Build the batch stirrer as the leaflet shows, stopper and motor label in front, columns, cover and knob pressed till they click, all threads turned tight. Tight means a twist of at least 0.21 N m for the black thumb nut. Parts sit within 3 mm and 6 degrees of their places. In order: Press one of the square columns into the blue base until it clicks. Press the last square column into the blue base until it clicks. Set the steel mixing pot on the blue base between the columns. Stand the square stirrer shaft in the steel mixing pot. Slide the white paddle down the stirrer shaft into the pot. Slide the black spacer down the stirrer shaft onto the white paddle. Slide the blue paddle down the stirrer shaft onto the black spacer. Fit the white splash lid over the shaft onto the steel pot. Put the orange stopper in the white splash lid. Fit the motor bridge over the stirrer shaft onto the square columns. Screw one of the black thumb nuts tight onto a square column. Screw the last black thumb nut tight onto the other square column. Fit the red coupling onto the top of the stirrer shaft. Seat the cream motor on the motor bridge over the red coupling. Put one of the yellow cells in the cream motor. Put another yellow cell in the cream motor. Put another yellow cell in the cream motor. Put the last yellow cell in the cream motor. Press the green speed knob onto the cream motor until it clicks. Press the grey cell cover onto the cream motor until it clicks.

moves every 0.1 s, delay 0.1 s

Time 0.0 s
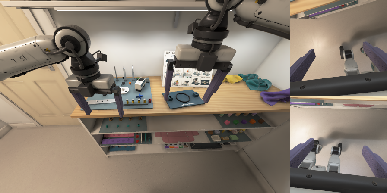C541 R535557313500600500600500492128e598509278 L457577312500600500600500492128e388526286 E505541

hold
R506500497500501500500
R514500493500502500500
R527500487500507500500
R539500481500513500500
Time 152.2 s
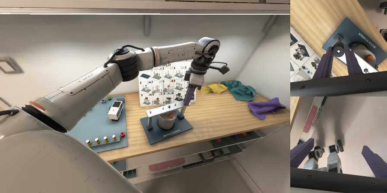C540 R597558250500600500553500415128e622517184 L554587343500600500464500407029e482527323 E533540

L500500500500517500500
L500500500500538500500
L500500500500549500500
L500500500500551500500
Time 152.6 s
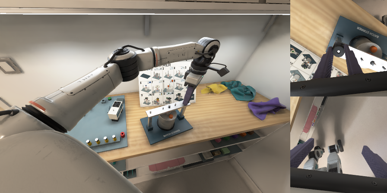C540 R597558250500600500553500415128e622517184 L554587343500600500431500427029e482527323 E533540

L500500500500551500500
L500501500500551500500
L500501500500551500500
L500501501500551500500
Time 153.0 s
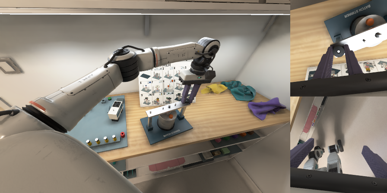C540 R597558250500600500553500415128e622517184 L553587343500600500400500497029e482528323 E533540

L500501501500551500500
L500501501500551500500
L500501501500551500500
L500501501500551500500
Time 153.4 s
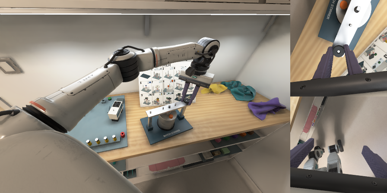C540 R597558250500600500553500415128e622517184 L553587343500600500427500569029e482528323 E533540

L501501501500551500500
L501501501500551500500
L501501501500551500500
L501501501500551500500
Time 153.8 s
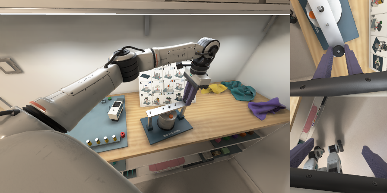C540 R597558250500600500553500415128e622517184 L553587344500600500497500600029e482528323 E533540

L501501500500551500500
L501501500500551500500
L501501500500551500500
L501501500500551500500
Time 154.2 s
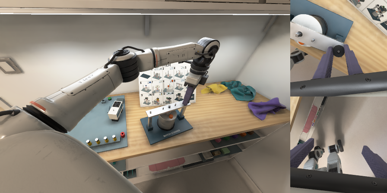C540 R597558250500600500553500415128e622517184 L553587344500600500569500573029e482528323 E533540

L501501500500551500500
L501501500500551500500
L501501500500551500500
L501501499500551500500
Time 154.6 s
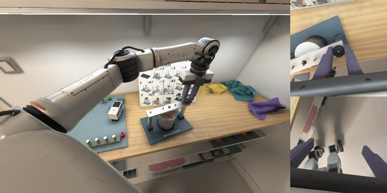C540 R597558250500600500553500415128e622517184 L554587344500600500600500503029e482528323 E533540

L501501499500551500500
L501501499500552500500
L500501499500552500500
L500501499500550500500
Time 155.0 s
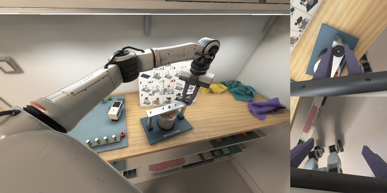C540 R597558250500600500553500415128e622517184 L554587344500600500572500431029e482528323 E533540

L500501499500533500500
L500501499500513500500
hold
hold
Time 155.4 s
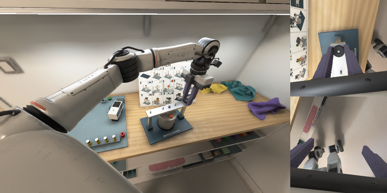C540 R597558250500600500553500415128e622517184 L554587343500600500539500408029e482528323 E533540

L500501500500499500510
L500501500500499500509
hold
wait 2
L500500500
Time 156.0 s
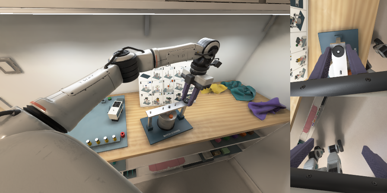C540 R597558250500600500553500415128e622517184 L554587343500600500540500408038e482529323 E533540

L500499500500498500500
L500499500500481500500
L500500500500458500500
L500500500500447500500
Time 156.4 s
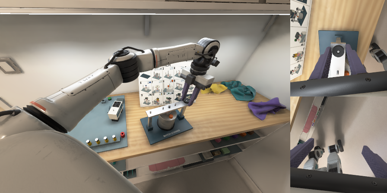C540 R597558250500600500553500415128e622517184 L554587343500600500558500419038e482528323 E533540

L500500500500445500500
L500500500500444500500
L500500500500444500500
L500500500500445500500
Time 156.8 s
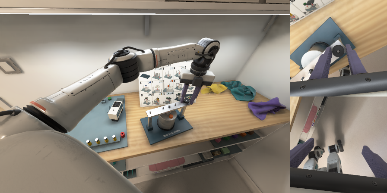C540 R597558250500600500553500415128e622517184 L554587343500600500600500491038e482528323 E533540

L500500500500445500500
L500500500500444500500
L500500500500444500500
L500500500500444500500
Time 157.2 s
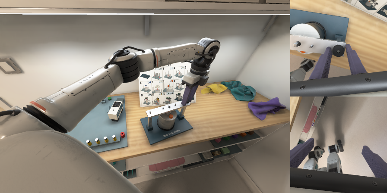C540 R597558250500600500553500415128e622517184 L554587343499600500572500569038e482528323 E533540

L500500500500445500500
L500500500500445500500
L500500500501444500500
L500500500501444500500
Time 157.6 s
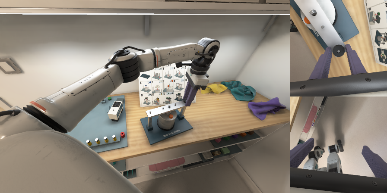C540 R597558250500600500553500415128e622517184 L554587343499600500495500600038e482528323 E533540

L500500500500445500500
L500500500500445500500
L500500500500444500500
L500500500500444500500
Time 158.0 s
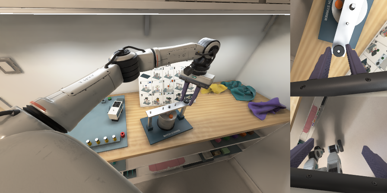C540 R597558250500600500553500415128e622517184 L554587343499600500421500562038e482528323 E533540

L500500500500444500500
L500500500501445500500
L500500500501446500500
L500500500500464500500
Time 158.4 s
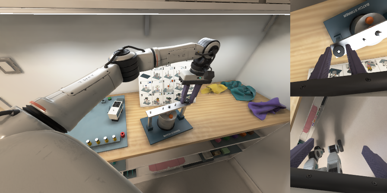C540 R597558250500600500553500415128e622517184 L554587343500600500402500481038e482528323 E533540

L500500500500486500500
hold
hold
L500500500500501500462
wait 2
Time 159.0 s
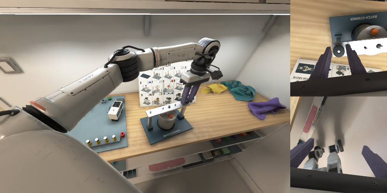C540 R597558250500600500553500415128e622517184 L554587343500600500408500460038e482528323 E533540

hold
hold
hold
L500500500500501500500
L500500500500518500500
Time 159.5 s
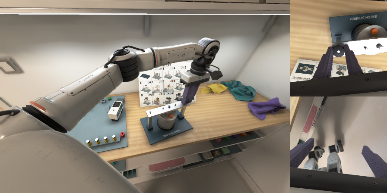C540 R597558250500600500553500415128e622517184 L554587343500600500408500460029e482528323 E533540

L500500500500541500500
L500500500500551500500
L501500500500553500500
L501500500500554500500
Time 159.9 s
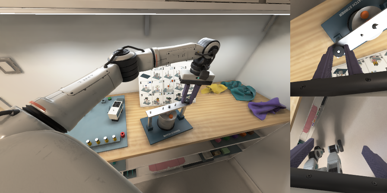C540 R597558250500600500553500415128e622517184 L553587343500600500402500520029e482528323 E533540

L501500500500554500500
L501500500500554500500
L501500500500554500500
L501500500500554500500
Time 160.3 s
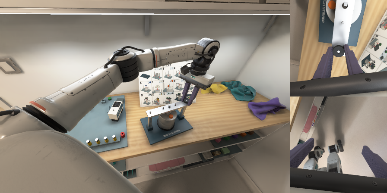C540 R597558250500600500553500415128e622517184 L554587343500600500449500586029e482528323 E533540

L501500500500554500500
L501500500500554500500
L501500500500554500500
L501500500500554500500
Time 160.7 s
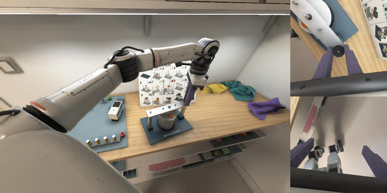C540 R597558250500600500553500415128e622517184 L553587343500600500529500596029e482528323 E533540

L501500500500554500500
L501500500500554500500
L501500500500554500500
L501500500500550500500
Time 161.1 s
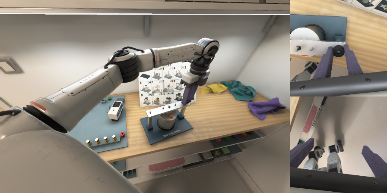C540 R597558250500600500553500415128e622517184 L553587344500600500590500544029e482528323 E533540

L501500500500543500500
L501500500500535499500
L501500500500527499500
L501500500500516500500
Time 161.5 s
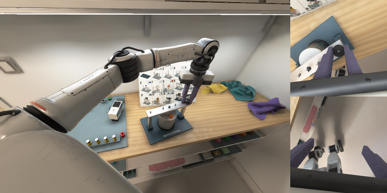C540 R597558250500600500553500415128e622517184 L553587343500600499599500485027e482529323 E533540

hold
hold
hold
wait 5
L501500500500517499500
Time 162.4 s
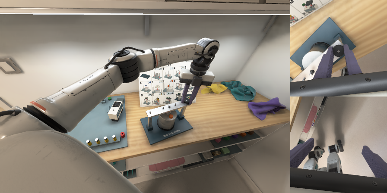C540 R597558250500600500553500415128e622517184 L554587343500600499597500477027e482529323 E533540

L501500501500531499500
L501500501500524500500
hold
L501500500
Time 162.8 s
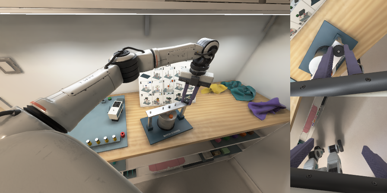C540 R597558250500600500553500415128e622517184 L554587343500600499587500451027e482529323 E533540

hold
hold
L501500500501503499518
hold
L501500500500502500500
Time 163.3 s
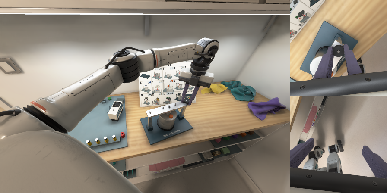C540 R597558250500600500553500415128e622517184 L553587343500600499587500450027e482529323 E533540

hold
hold
hold
L499495501
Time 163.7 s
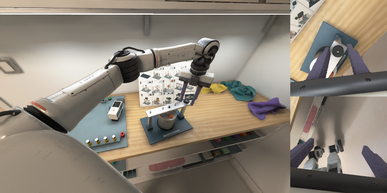C540 R597558250500600500553500415128e622517184 L554587343500600499586500449045e482529323 E533540

L500485500
L497479500
L491480501
L477485503
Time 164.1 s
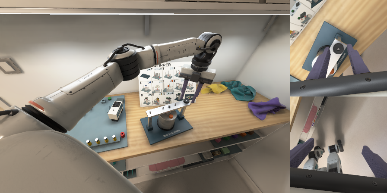C540 R597558250500600500553500415128e622517184 L553582343500600499586500448045e482526323 E533540

L460493505
L447500506500496500500
L440505507499490500500
L437508507499480500500
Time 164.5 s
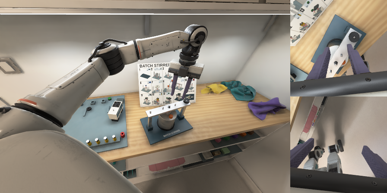C540 R597558250500600500553500415128e622517184 L537578345501600500587500451045e465525329 E533540

L437510507499469501500
L437511508499462501500
L437512508499459501500
L437512508499458501500
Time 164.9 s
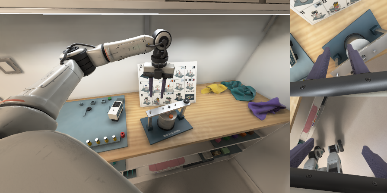C540 R597558250500600500553500415128e622517184 L510582349501600500600499491045e437529332 E533540

L437512509499458501500e446505485
L438513509499458501500e449503481
L438514509499457501500
L438516509499457500500
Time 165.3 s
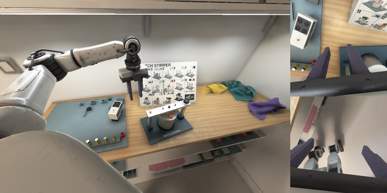C540 R597558250500600500553500415128e622517184 L482587353501600500585499553045e412531325 E533540

L439517509500458500500
L439517509500459501500
L440518509499459501500
L440520509499459501500
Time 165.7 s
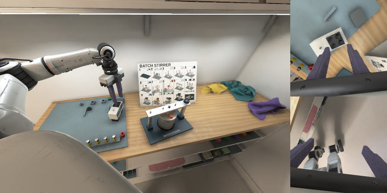C540 R597558250500600500553500415128e622517184 L454595357501600500535500594045e393534313 E533540

L441521508500459501500
L441522508501463501500
L441523507500470500500
L445523506500480500500
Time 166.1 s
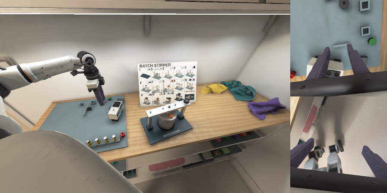C540 R597558250500600500553500415128e622517184 L428604360500600500474500597045e382535301 E533540

L451521505500490501500
L461517504
L472513503
L483508501
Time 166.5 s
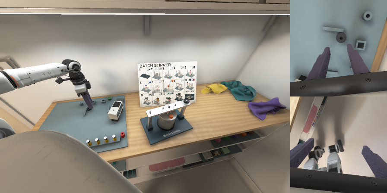C540 R597558250500600500553500415128e622517184 L406613362500600499455501589045e378535294 E533540

L493503500
L499500500501500500500
hold
hold
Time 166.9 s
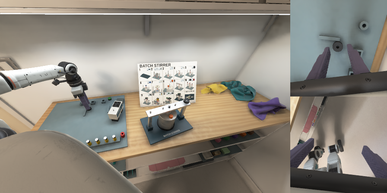C540 R597558250500600500553500415128e622517184 L401615363500600500455500590045e377534293 E533540

L500507499
L500514498
L500516498
L500513499
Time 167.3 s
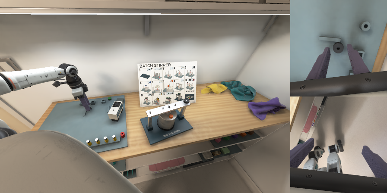C540 R597558250500600500553500415128e622517184 L401618362500600500456500590045e377534293 E533540

L499508500
hold
L500500500
hold
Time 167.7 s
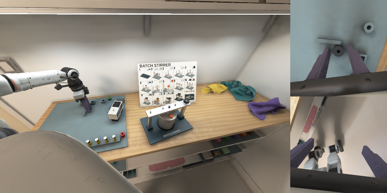C540 R597558250500600500553500415128e622517184 L401622362500600500456500590045e378535294 E533540

L500500500500500500460
L500500500500500500460
L500500500500500500460
hold
L500500500500500500471
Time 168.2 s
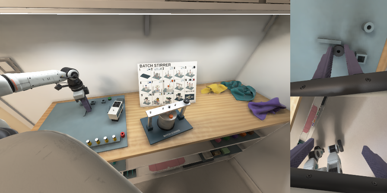C540 R597558250500600500553500415128e622517184 L401622362500600500456500590029e377535293 E533540

hold
L500498500
L501490500
L502481499500499500500e497502496
L511476496500496500500e497502496
